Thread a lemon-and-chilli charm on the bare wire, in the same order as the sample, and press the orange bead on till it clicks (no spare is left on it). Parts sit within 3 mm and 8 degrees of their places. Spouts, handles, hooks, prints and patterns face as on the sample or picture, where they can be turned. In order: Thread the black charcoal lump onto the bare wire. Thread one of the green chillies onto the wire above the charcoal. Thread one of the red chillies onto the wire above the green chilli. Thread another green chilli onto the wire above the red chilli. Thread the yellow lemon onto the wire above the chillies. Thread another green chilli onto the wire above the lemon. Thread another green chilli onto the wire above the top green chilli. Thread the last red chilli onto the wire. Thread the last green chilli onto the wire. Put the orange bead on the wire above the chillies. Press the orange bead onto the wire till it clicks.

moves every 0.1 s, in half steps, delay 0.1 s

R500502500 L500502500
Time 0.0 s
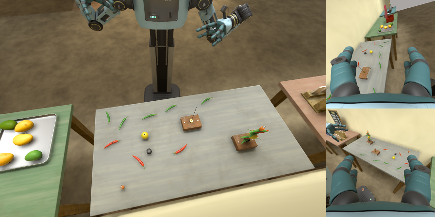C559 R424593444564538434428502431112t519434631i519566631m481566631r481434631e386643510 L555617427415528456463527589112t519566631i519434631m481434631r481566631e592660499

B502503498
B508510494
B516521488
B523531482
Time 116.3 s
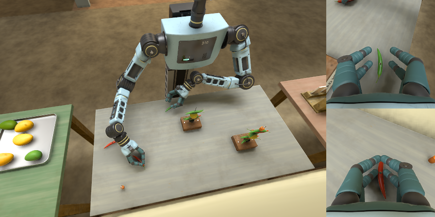C559 R470707293555562444429500430000t519494631i519507631m481512631r481487631e443676400 L512701381434562457446500584038t518527631i519473631m481473631r481527631e624677406

R536448526500480500500t500503499
R557432544500472500500r500503499
R573428559500466500500
R583428566500464500500r500501500
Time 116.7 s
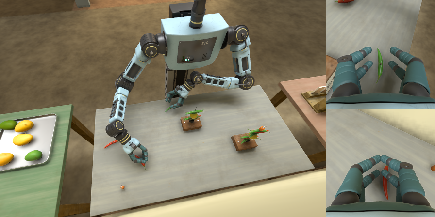C559 R477699297561562451438500422000t519494631i519507631m481509630r481492629e441675400 L512701381434562458446500584038t518527631i519473631m481473631r481527631e624677406

R589430570499464498500
R591432571499464498500
R592434573499464498500i500496498m500499500
R592434573502464499500
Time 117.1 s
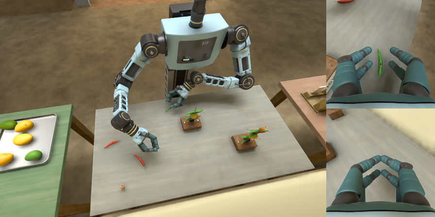C559 R492687309570562464455499411000t519495631i519507631m481508630r481492629e439674401 L512701381434562458446500584038t518527631i519473631m481473631r481527631e624677406

R592434573502466499500
R592434573502466499500t500502499
R590436574500466500500
R590434574499466498500
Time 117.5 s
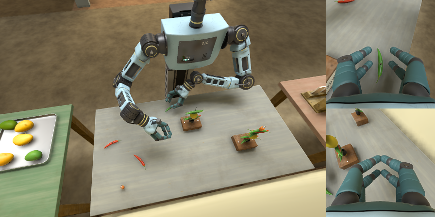C559 R510674323576562481476500403000t519494631i519507631m481508630r481492629e440672397 L512701381434562457446500584038t518527631i519473631m481473631r481527631e624677406

R590432574499468498500
R591432575501470497500
R591434575502470499500
R591438575502470499500
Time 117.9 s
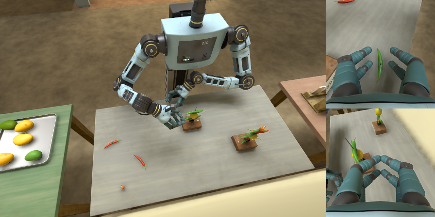C559 R526662336578562495494500400000t519494631i519507631m481508630r481492629e443671388 L512701381434562457446500584038t518527631i519473631m481473631r481527631e624677406

R591448575499468498500
R586460573499470498500
R572476560499474498500
R553490545502480499500
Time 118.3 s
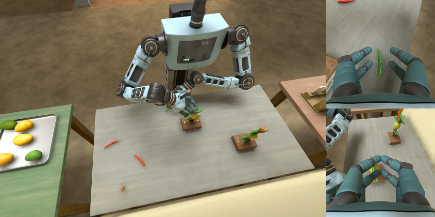C559 R539655347578562507509500400000t519494631i519507631m481508630r481492629e451670379 L512701381434562457446500584038t518527631i519473631m481473631r481527631e624677406

R530500527
hold
R502502506499498498500i500497498
hold
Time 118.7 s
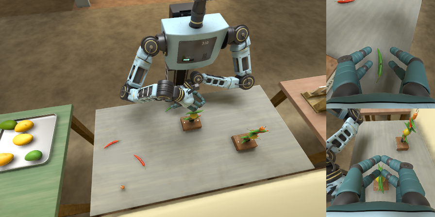C559 R544654351578562513516500401000t519494631i519507631m481508630r481492629e454670377 L512701381434562458446500584038t518527631i519473631m481473631r481527631e624677406

Rt500502499
R498500501t500501499
R483498494500504500500t500495500i500502500m500504500r500496501
R459498484499508498500t500485501i500513501m500513501r500487502
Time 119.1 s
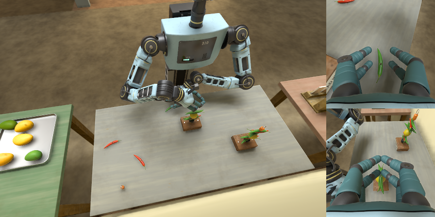C559 R544654351578561513516500401000t519494630i519508630m481508630r481492629e453670378 L512701381434562458446500584038t518527631i519473631m481473631r481527631e624677406

R429506468500516496500t500479501i500520501m500518502r500482502e458504541
R408516455500522496500t500482500m500516501r500484501
R398530444500526496500
R396538441500530496500t500497500
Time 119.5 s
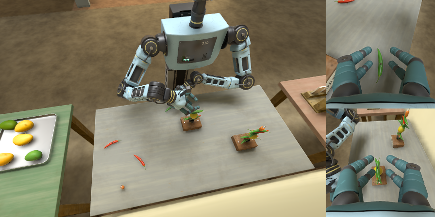C559 R532655345580559505506500400035t519474631i519525631m481524631r481476631e445671386 L512701381434562458446500584038t518527631i519473631m481473631r481527631e624677406

R397546438501532497500
R399550437499534498500
R403554436500534500500t500501500
R407558434499536503500i500499500
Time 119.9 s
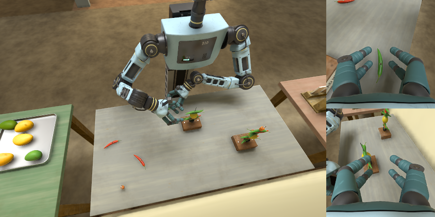C559 R512663332581557488485500401039t519472631i519528631m481527631r481473631e439672398 L512701381434562458446500584038t518527631i519473631m481473631r481527631e624677406

R408562433500538504500
R411564435500538504500e502512536
R413566434501538504500
R415568433501538504500
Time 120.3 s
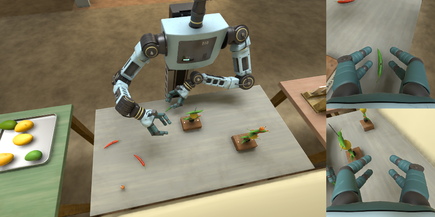C559 R498672322577558473467500406038t519473631i519527631m481527631r481473631e438673404 L512701381434562458446500584038t518527631i519473631m481473631r481527631e624677406

R417570432501540504500
R417570432501540504500
R421572433501540504500
R425574431501540504500
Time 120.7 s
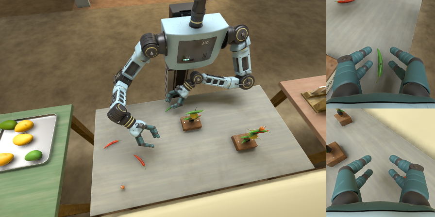C559 R481685308567559456444501417038t519473631i519527631m481527631r481473631e439675406 L512701381434562458446500584038t518527631i519473631m481473631r481527631e624677407

R433574435502538506500
R443572439502534506500
R462560453501526504500
R480546467499518503500
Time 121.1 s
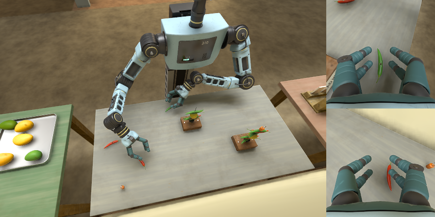C559 R471696298557561445430501428038t519473631i519527631m481527631r481473631e442676403 L512701381434562457446500584038t518527631i519473631m481473631r481527631e624677407

R493528483499512503500
hold
hold
R503502501500500500500
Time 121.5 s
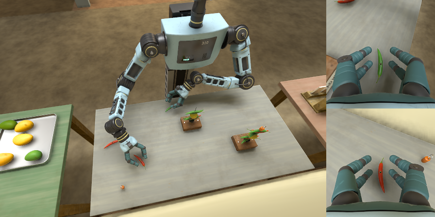C559 R469701295553562441426500433038t519473631i519527631m481527631r481473631e443677403 L512701381434562458446500584038t518527631i519473631m481473631r481527631e624677407

hold
hold
R503512501t500506500i500495500m500495500r500505500
R504524499
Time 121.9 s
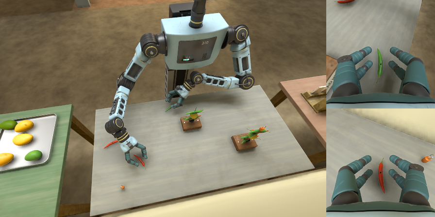C559 R470701294553562441426500433037t519473631i519527631m481527631r481473631e443677402 L512701381434562458446500584038t518527631i519473631m481473631r481527631e624677407

R504534499t500506500i500495500m500495500r500505500
R505534496t500506500i500494500m500495500r500505500
R504530499t500506500i500495500m500495500r500505500
R504522499t500506500i500495500m500495500r500505500
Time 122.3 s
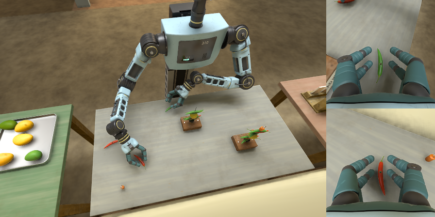C559 R470707294553561441426500433021t519482631i519519631m481520631r481480631e445678402 L512701381434562458446500584038t518527631i519473631m481473631r481527631e624677407

Rt500506500i500495500m500495500r500505500
Rt500506500i500495500m500495500r500505500
R503504501t500506500i500495500m500495500r500505500
R504504499t500506500i500495500m500495500r500505500
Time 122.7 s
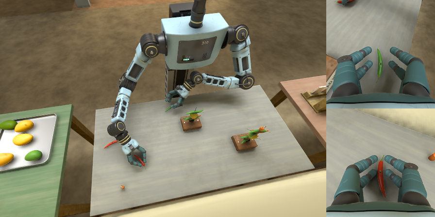C559 R470708294553561441426500433010t519489631i519515631m481517631r481484631e445678402 L512701381434562457446500584038t518527631i519473631m481473631r481527631e624677407

Rt500506500i500495500m500495500r500505500
R504504499t500505500i500495500m500495500r500505500
Ri500495500m500499500r500501500
R504506499i500494500
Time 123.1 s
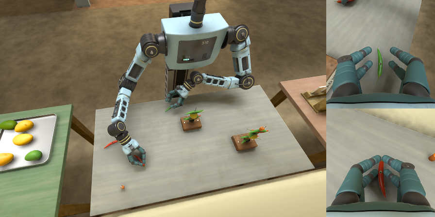C559 R471707293553561441426500433000t519495632i519510631m481514632r481487632e445678402 L512701381434562457446500584038t518527631i519473631m481473631r481527631e624677407

Rt500503498i500496498m500494498r500506498
R506502498500498500500t500504498i500495497m500493498r500507498
R510490503500494500500
R517472510500488500500r500506498
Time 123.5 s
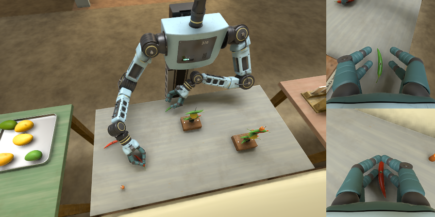C559 R471707293553562442427500432000t519496631i519508631m481513631r481488631e446678401 L512701381434562457446500584038t518527631i519473631m481473631r481527631e624677407

R536448526500478500500
R556432542500470500500
R574426554500464500500
R581428562500462500500
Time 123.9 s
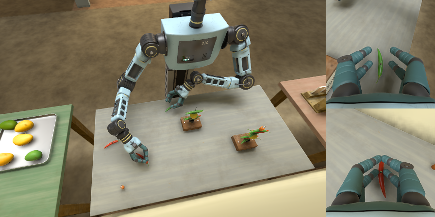C559 R478699298560562449435500424000t519496631i519508631m481513632r481488631e443676401 L512701381434562458446500584038t518527631i519473631m481473631r481527631e624677406

R587430566499462498500
R589432570499462498500
R589434572501462497500i500496498
R591434571502462499500
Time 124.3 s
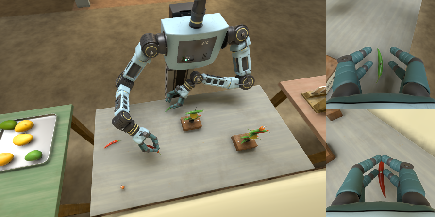C559 R493686309569562463454499411000t519496631i519508631m481513632r481488631e441675401 L512701381434562458446500584038t518527631i519473631m481473631r481527631e624677406

R591434571502462499500
R591434571500464500500
R589434572499464498500i500496498
R588434572499466498500t500502498
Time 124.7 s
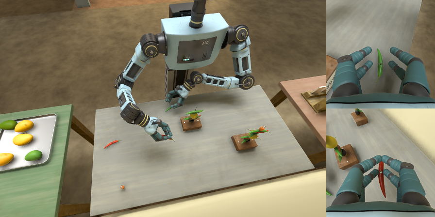C559 R511674323576562481476499403000t519496631i519509631m481513632r481488631e442674396 L512701381434562458446500584038t518527631i519473631m481473631r481527631e624677406

R588434574501468497500
R588434574502470499500t500502499
R589434576502470499500
R589438576499470498500
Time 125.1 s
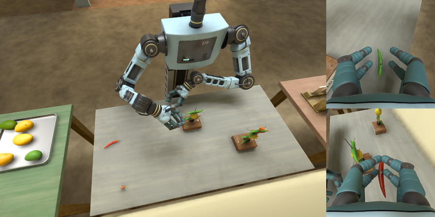C559 R524663334578562493491500400000t519496631i519509630m481513632r481488631e445672388 L512701381434562457446500584038t518527631i519473631m481473631r481527631e624677407

R588448579499470498500
R585460576501470497500
R571476564502474499500
R554490547502478499500
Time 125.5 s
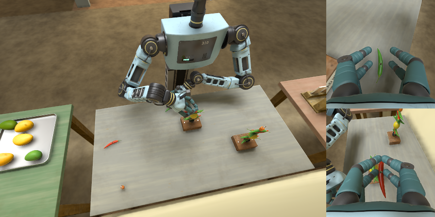C559 R539655347578562507509500400000t519496631i519509630m481513632r481488631e453671379 L512701381434562457446500584038t518527631i519473631m481473631r481527631e624677407

R531500528i500497499
R514502514499492498500t500502499
R504500505499498498500
hold
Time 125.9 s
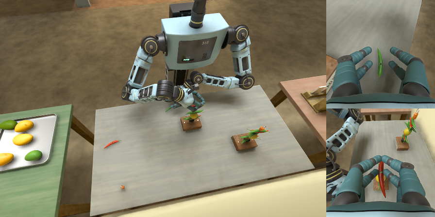C559 R544654351577562513517500401000t519496631i519509631m481513632r481488631e455671378 L512701381434562458446500584038t518527631i519473631m481473631r481527631e624677406

hold
R499510503
R497518503
R497524503
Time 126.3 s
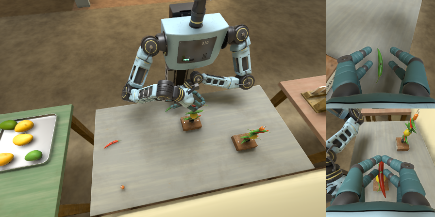C559 R544655351578561513517500401000t519496631i519509631m481513632r481488631e455672379 L512701381434562458446500584038t518527631i519473631m481473631r481527631e624677406

R499526503
R499528503
R501528502e500514517
R501522502
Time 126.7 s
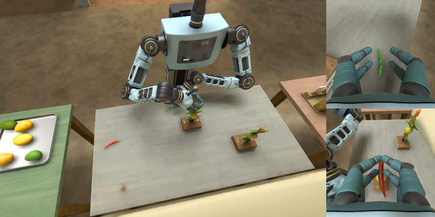C559 R544659352578561513517500401000t519496631i519509631m481513632r481488631e454673381 L512701381434562458446500584038t518527631i519473631m481473631r481527631e624677406

hold
hold
hold
hold
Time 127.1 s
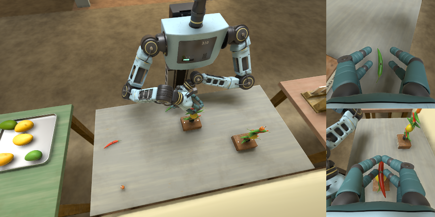C559 R544661352578562513517500401000t519496631i519509631m481513632r481488631e454674382 L512701381434562458446500584038t518527631i519473631m481473631r481527631e624677406

R499518503 L498512501t500496500i500505500m500505500r500495500
R499534503 L496524501498498501500
R499540503 L496534501t500496500i500505500m500505500r500495500
R501534502 L496536501t500499500i500503499
R501522502 L498532501t500495499i500508498m500508498r500492498
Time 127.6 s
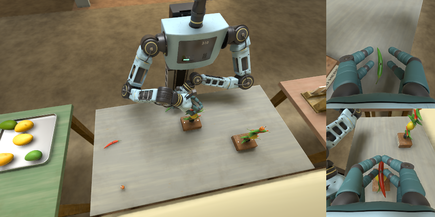C559 R544666352578561513517500401000t519496631i519509631m481513632r481488631e453676385 L512704381434561456445500584029t518523631i519478631m481478631r481523631e624679409

L498524501t500499500i500503499m500503499r500497499
Lt500495499i500507498m500507498r500492498
Lt500500501i500497501m500497501r500503501
L500504500
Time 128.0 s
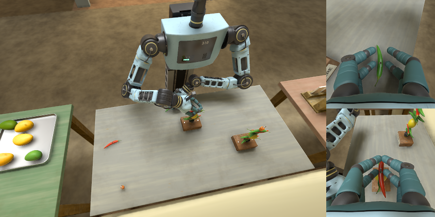C559 R544667352578561513517500401000t519496631i519509631m481513632r481488631e453676386 L511708381434561456445500584020t518520630i519483630m481483630r481517630e624679410

Lm500495502r500505502
Lm500495502r500505502
Lm500495502r500505502
Lm500495501r500505501
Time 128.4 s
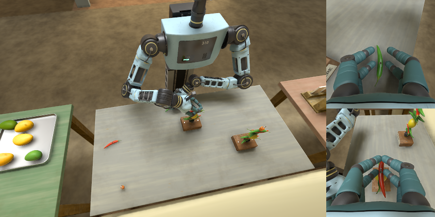C559 R544668352578562513517500401000t519496631i519509631m481513632r481488631e453676386 L511708380434561456445500584025t518521631i519480631m481480631r481520631e624679409

R498502501 Lm500495501r500505501
Lr500505501
R498504501 Lr500505501
hold
hold
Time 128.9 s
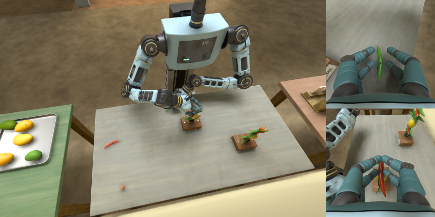C559 R544668352578561513517500401000t519496631i519509631m481513632r481488631e453676386 L511708380434561456445500584025t518521631i519480631m481479631r481521631e624679409

hold
R501500502t500501499 L498506501t500494499i500504500m500504500r500497500
Rt500494500i500503500m500499499r500500499 L497506499t500494500m500505500r500496500
R501498502t500483501i500513501m500508500r500491500 Li500505500r500495500
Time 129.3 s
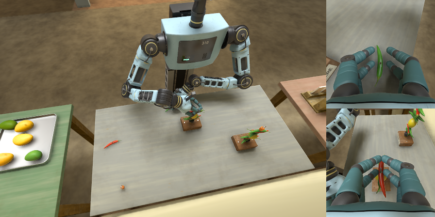C559 R544668352578562513517500401001t519493631i519510631m481514632r481487631e453676386 L511708380434561456445500584017t518516631i519482631m481480631r481520631e624679409

R496498501t500479501i500519501m500513500r500486500 L497506497t500496500i500505500m500506500r500495500
R482494499t500483500i500516500m500512499 Lt500495500i500504500m500506500r500495500
R464494495500502500500 L497506499t500495500i500505500m500506500r500495500
R435500489499504498500 L497506499t500495500i500504500m500506500r500495500
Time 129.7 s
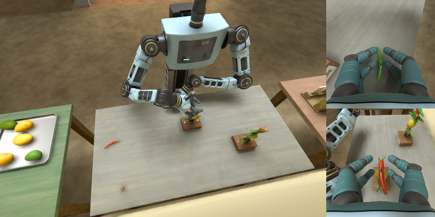C559 R541667351578562513516500401036t519474631i519526631m481525631r481475632e451675387 L511707380434561456445500584008t518511631i519487631m481484632r481516631e623679409

R410508485501508497500i500501500m500501500 L496506500t500495500i500504500m500507499r500494500
R389520480501510497500 Lt500495500i500505500m500507499r500494500
R379528478501512497500t500501500e445492576 L496506500t500495500m500502499r500499500
R376536477500512496500i500499500e457496580 Lt500497500i500505500
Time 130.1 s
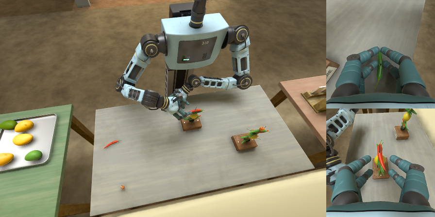C559 R521669347580560508510500400038t519473631i519527631m481526631r481474631e441673397 L510707380434561456445500584000t518505631i519491631m481487632r481512632e623680409

R376542477500512496500e468498576 L497504499i500501500m500504499r500497499
R378546476499514498500e476498568 L497488499500502500500t500497498i500505498m500508498r500493498e499492487
R377546474499514498500 L499468498500504500500e501484476
R379546473499516498500 L502436495500508500500e507472463
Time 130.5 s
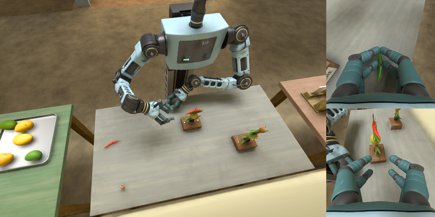C559 R502675343582557502503500400037t519474631i519527631m481526631r481474631e437673410 L510705379434561457446500584000t518505631i519492631m481488632r481512632e623679407

R379546473501516497500 L507414491500510500500i500504498e509464453
R380548475502516499500 L512396482500512500500
R381548473500516500500 L516390476500512500500
R380548471500516500500 L520388470500510500500
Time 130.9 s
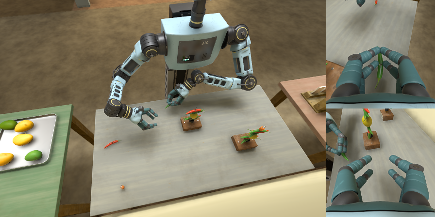C559 R479684338583556494492500400037t519474631i519527631m481526631r481474631e435673415 L512686376431562462452500588000t518505631i519492631m481488632r481512632e624672399

R380548471499518498500 L524390469500508500500e515442451
R382548470499520498500 L531392464500508500500e523436456
R381546468499520498500 L537396459498510501500e531432464
R383544466500520500500 L548404453498512501500
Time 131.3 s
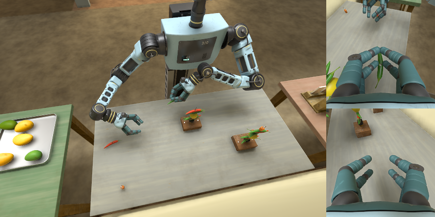C559 R461691333583554485483500402037t519474631i519527631m481526631r481474631e434671414 L517669370429562465456500590000t518505631i519492631m481488632r481512632e628661391

R384542463500522500500 L555414450500516500500
R385540460501524502500 L568430444500522500500t500498499
R385538456499526503500 L576444441500526500500
R387532449499528503500 L581466439501528502500
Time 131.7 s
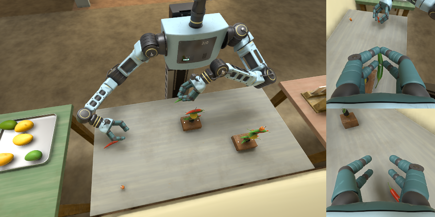C559 R440697326581553475470500405037t519474631i519527631m481526631r481474631e431667407 L527656361426562474467501594000t518505631i519492631m481488632r481512632e637651391

R392524442501532504500 L577482441501528502500i500503498
R403508431502538506500 L562498451501524502500
R420490420504542509500 L544504465500518500500
R451466412504544511500 L524506484500510500500
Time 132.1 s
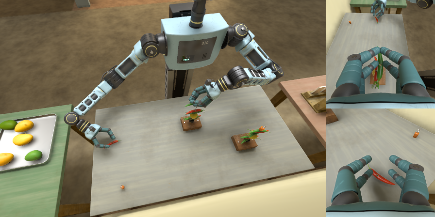C559 R421698312572555457449501414037t519474631i519527631m481526631r481474631e430660395 L539654351422561486482500598000t518505631i519492630m481488632r481512632e643648395

R483446405507546512500 L511506496
R518434406507544512500
R542430407509544511500 L501502504
R563434410509542511500
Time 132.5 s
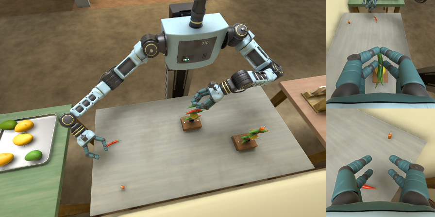C559 R422689297557562446431501428037t519474631i519527631m481526631r481474631e430659393 L540654351422561487483500599000t518505631i519492630m481488632r481512632e644649395

R575442409511542511500
R584456410510540509500
R588474408509540507500
R588500408509542505500
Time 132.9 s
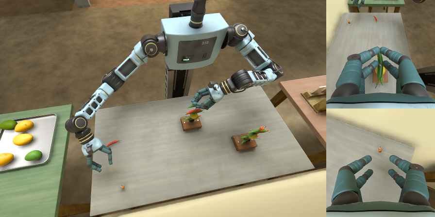C559 R437681279537570439414501449037t519474631i519527631m481526631r481474631e433658387 L540654351422561487483500599000t518505631i519492630m481488632r481512632e644648395

R582522409509542505500
R569550414507542506500
R555566422506538504500
R538570439503530503500
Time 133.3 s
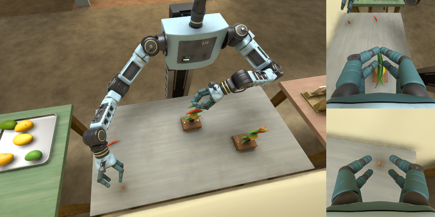C559 R447690264520574436404501471037t519474631i519527631m481526631r481474631e443659376 L540654351422561487483500599000t518505631i519492630m481488632r481512632e644648395

R524558458501522502500
R513538478
hold
hold
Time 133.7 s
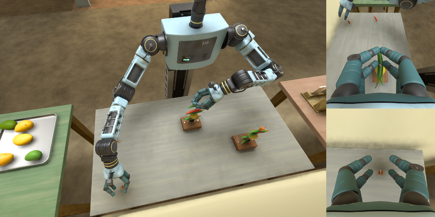C559 R449696260515574435402500478037t519474631i519527631m481526631r481474631e448660372 L540654351422561487483500599000t518505631i519492630m481488632r481512632e644648395

hold
hold
R503510501t500502500i500497500m500497500r500504499 L502512499
R503520501t500505499i500491498m500492498r500509498 L502520499
R501528502t500502499i500497499m500497499r500504499 L502528499
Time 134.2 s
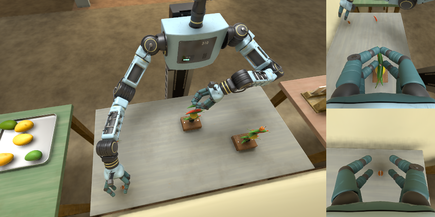C559 R449697260515574435402500478034t519475631i519525631m481525631r481475631e449661372 L540655351422561487483500599000t518505631i519492630m481488632r481512632e644649395

R501530502500502500500t500505499i500492498m500492498r500508498 L501528502
R501534502t500499501i500503501m500503501r500497501 L501534502
R501538502m500503501 L501538504
R501538502 L501540502
